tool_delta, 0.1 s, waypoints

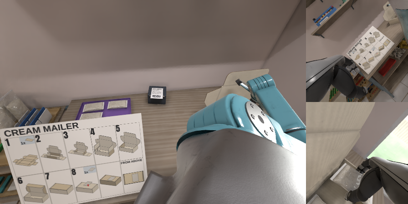R 500 448 467, 0 99 14, 98 -3 20, 63, tips 14 8 125, 21 87 125, 4 85 125. L -387 262 -153, 1 99 14, 0 14 -99, 49, tips 15 -15 124, 21 -79 125, 4 -79 126. Base. Head -62 40. Camera 567, 0 64 77, 100 0 0

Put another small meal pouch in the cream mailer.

R502510541500500500486t504538493i499473496m500486497 L500500500500500500499t500500500i500500500m500500500 B500500500 E503501
